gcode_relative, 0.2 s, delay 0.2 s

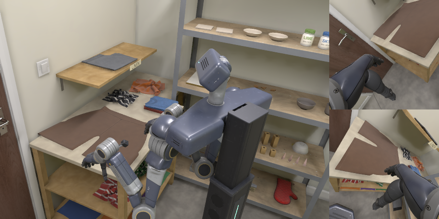R 361 16 966, 0 0 -100, 100 0 0, 96, tips 15 -12 123, 21 106 124, 4 106 125, -13 107 122, -28 104 102. L 341 358 941, 0 0 -100, -100 0 0, 96, tips 15 12 123, 21 -106 124, 4 -106 125, -13 -107 122, -28 -104 102. Base. Camera -513 824 1837, 61 -61 -50, -68 -73 7

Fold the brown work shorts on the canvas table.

T1 G91 G1 X-0.2 Y-0.5 Z0.1
T2 G91 G1 X0.1 Y-0.4 Z0.1
M100 (base) 24.0 -47.5 5.6
